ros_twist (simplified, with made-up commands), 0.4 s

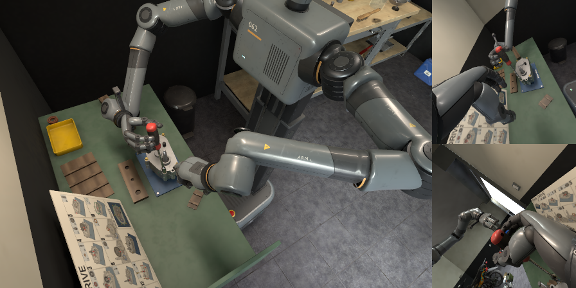R 488 -68 1142, -64 75 15, 77 63 13, 52, tips 17 13 123, 27 80 125, 6 83 124, -16 83 121. L 491 154 1163, 0 -1 -100, -23 97 -1, 58, tips 17 -10 124, 27 -84 124, 6 -84 124, -13 -40 67. Base. Camera 698 393 1807, -42 -39 -82, -77 62 10

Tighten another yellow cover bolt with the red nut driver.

right_twist: {linear: {x: -0.002, y: 0.002, z: -0.001}, angular: {x: 0.02, y: 0.01, z: -0.02}}
right_gripper: {position: 0.048}
right_thumb: {thumb_x: 0.000, thumb_y: 0.008, thumb_z: 0.000}
right_index: {index_x: 0.000, index_y: -0.007, index_z: -0.001}
right_middle: {middle_x: 0.000, middle_y: -0.002, middle_z: 0.000}
right_ring: {ring_x: 0.000, ring_y: -0.009, ring_z: 0.000}
left_twist: {linear: {x: 0.000, y: 0.000, z: 0.000}, angular: {x: 0.00, y: 0.00, z: 0.00}}
left_gripper: {position: 0.058}
left_thumb: {thumb_x: 0.000, thumb_y: 0.000, thumb_z: 0.000}
left_index: {index_x: 0.000, index_y: 0.000, index_z: 0.000}
left_middle: {middle_x: 0.000, middle_y: 0.000, middle_z: 0.000}
left_ring: {ring_x: 0.000, ring_y: 0.000, ring_z: 0.000}
cmd_vel: {linear: {x: 0.000, y: 0.000}, angular: {z: 0.000}}
